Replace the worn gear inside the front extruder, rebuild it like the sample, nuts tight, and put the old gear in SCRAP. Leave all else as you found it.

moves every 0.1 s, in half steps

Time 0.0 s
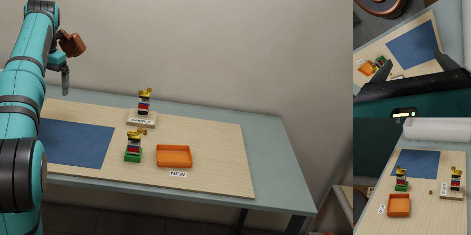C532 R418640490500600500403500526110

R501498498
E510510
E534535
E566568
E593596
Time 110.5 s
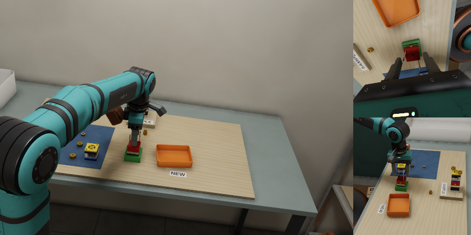C532 R489686499500600500499500400056

R498504498
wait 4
R498498500
hold
hold
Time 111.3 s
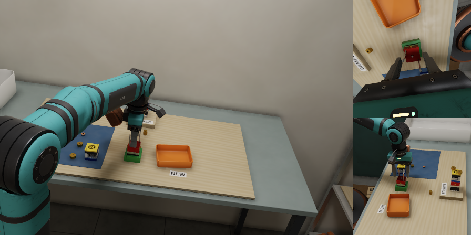C532 R489687499500600500499500400056

R498510498500506498500
R498520498498510498500
R498532498
R500534498500506500500
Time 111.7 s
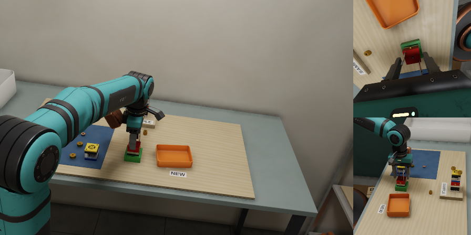C532 R489691499500600500494500400056

R500530498
R500522498
hold
hold
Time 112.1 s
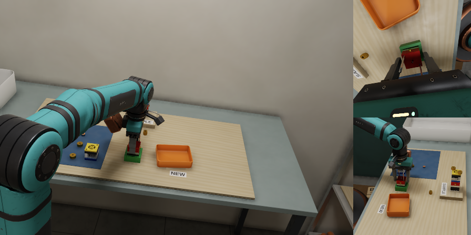C532 R489694499500600500494500400056

hold
R500498498500500500460
R500498498500500500460
R500498498500500500460
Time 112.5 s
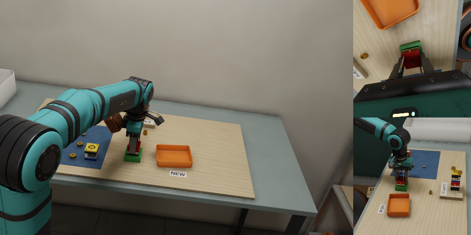C532 R489694499500600500494500400042

R500498498500500500490
R500498498500500500490
R500498498500500500490
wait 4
R498492498
R498484498
R498470498
R500454498
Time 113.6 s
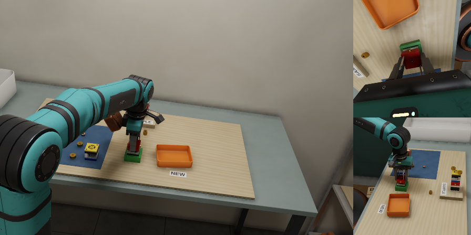C532 R489692499500600500494500400042

R500446498
R500442498
R498442498
R498440498
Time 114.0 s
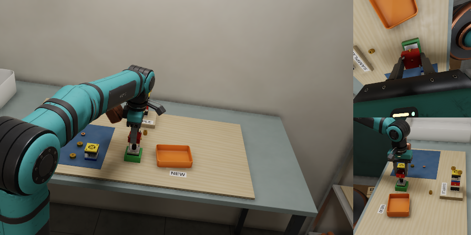C532 R489684499500600500494500400042

R498442498
R500446498
R500460498
hold
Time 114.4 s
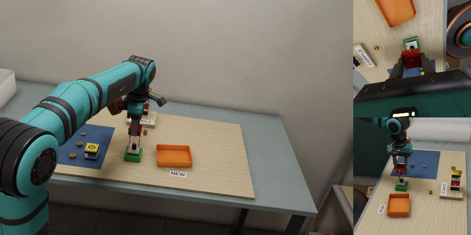C532 R489676499500600500494500400042

hold
hold
hold
R488482505
R475468512
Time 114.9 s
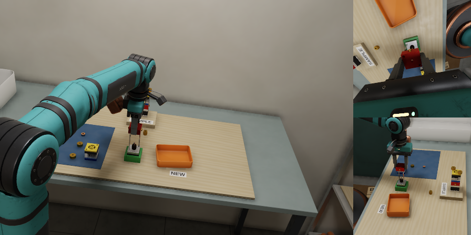C532 R489675499500600500494500400042

R446464527
R421472543
R399496556
R390520561
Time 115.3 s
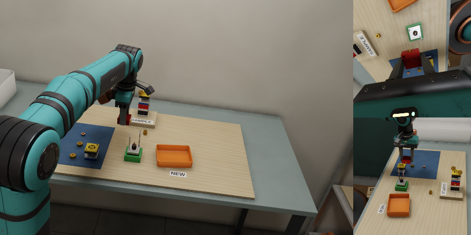C532 R476671506501600500494500400042

R390546561
R395566555
R409588548
R426604539
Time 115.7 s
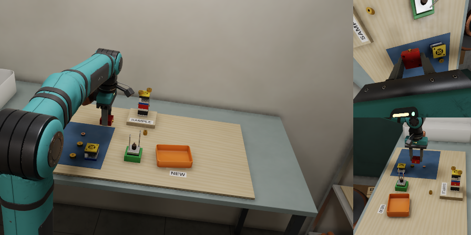C532 R461680514501600499494499400042

R448612527
R467610516
R482590507
R492566502
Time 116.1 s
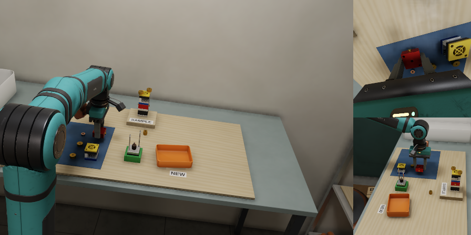C532 R454698518500600500494500400042

R498544500
R500528498
hold
R500504498500500500514
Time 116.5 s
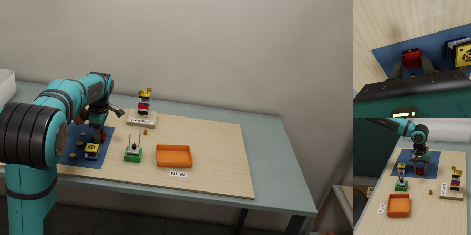C532 R453704518500600500494500400042

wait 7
R502496498
hold
hold
R502476498
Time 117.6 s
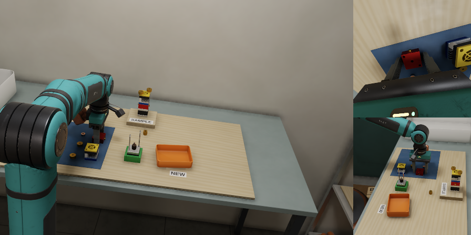C532 R453704518500600500494500400056

R502450498
R510416493502498500500
R519394487500494500500
R539384476500488500500
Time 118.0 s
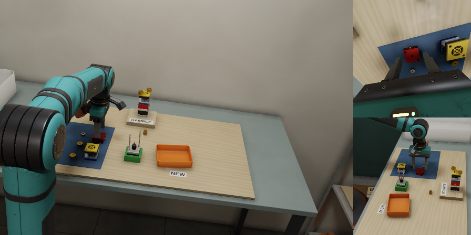C532 R454696518500600500494500400056

R556386467500484500500
R576400455500478500500
R593416445500474500473
R605438438500470500500
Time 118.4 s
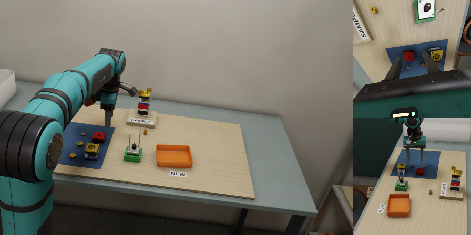C532 R465677512500600500506500400053

R612456434500468500500
R609480437500468500500
R600502442500472498500
R574528457498480498500
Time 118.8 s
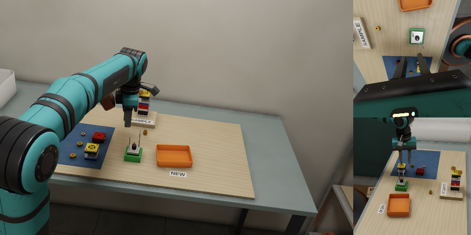C532 R483672502499600501523501403029

R548546472499488498500
R522558487
R508564494
R501562496
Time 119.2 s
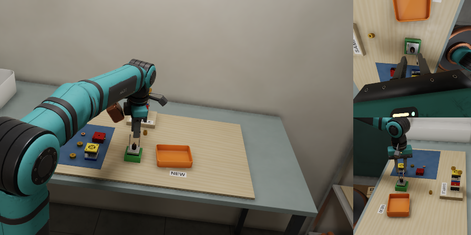C532 R489680499500600500528500404029

R499556498
R499536498
hold
hold
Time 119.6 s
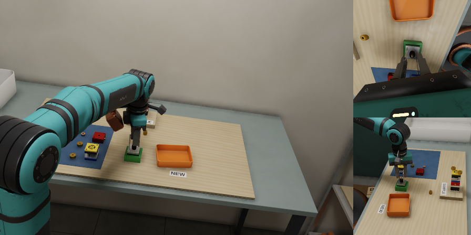C532 R489688499500600500528500404029

hold
R499514498
R499528498
R499536498
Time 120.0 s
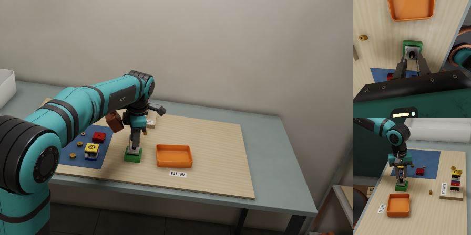C532 R489690498500600500528500404029

R499530498
R499516498
hold
hold
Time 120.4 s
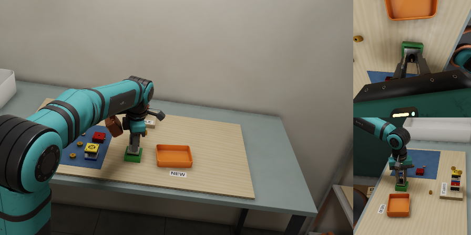C532 R489694498500600500528500404029

R498498499500500500471
hold
hold
R501498498
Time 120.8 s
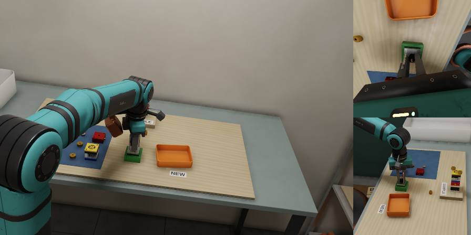C532 R489694498500600500528500404015

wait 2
R501492498
R501484498
R499470498
R499456498
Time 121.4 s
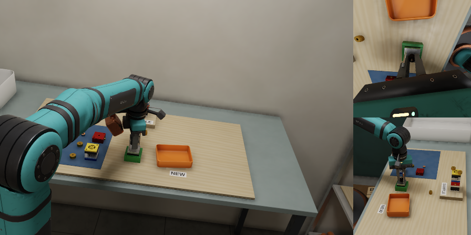C532 R489692498500600500528500404015

R498444499
R498438499
R498438499
R499438498
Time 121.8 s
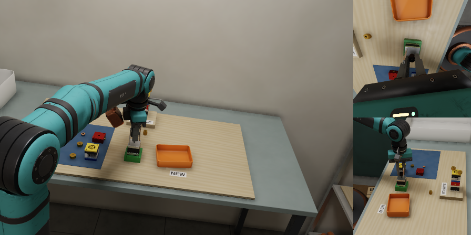C532 R489684498500600500528500404015

R499440498
R501442498
R499458498
hold
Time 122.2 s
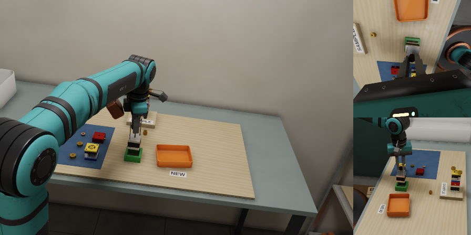C532 R489675498500600500528500404015

hold
hold
hold
hold
